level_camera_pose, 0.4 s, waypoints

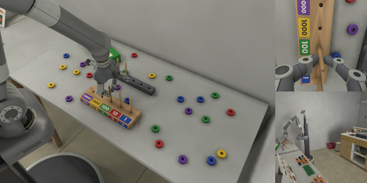R -141 765 719, 4 100 7, 58 -8 81, 8, tips 0 -17 176, 30 97 176, 0 14 178, -30 97 176. Base. Camera 880, -1 73 68, 100 2 0
R465691430504600507558492581008t500500500i500500500m500500500r500500500 B500500500

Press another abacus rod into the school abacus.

R465679430502600503558496582023t500492500i500517490m500508500r500517490
